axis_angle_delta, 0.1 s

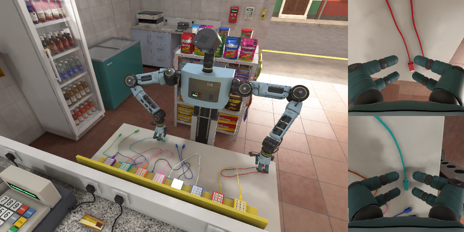R 209 -266 19, 0 0 -100, -98 18 0, 22, tips 19 -19 109, 19 19 109, -19 19 110, -19 -19 109. L 268 433 52, 0 0 -100, -99 -13 0, 25, tips 19 21 109, 19 -21 109, -19 -20 109, -19 20 109. Base. Camera 1134 184 1013, -75 -28 -61, -35 94 0

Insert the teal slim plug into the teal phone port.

right position: 0.0 0.0 0.0; rotation: -0.99 0.17 0.00 0.1; gripper: 2.1; thumb: 0.0 0.0 0.1; index: 0.0 0.0 0.0; middle: 0.0 0.0 0.0; ring: 0.0 0.0 0.0
left position: -1.2 1.6 -2.7; rotation: 0.00 0.00 1.00 14.1; gripper: 2.6; thumb: 0.0 0.0 0.0; index: 0.0 0.0 0.0; middle: 0.0 0.0 0.0; ring: 0.0 0.0 0.0
base: 0.0 0.0 0.0
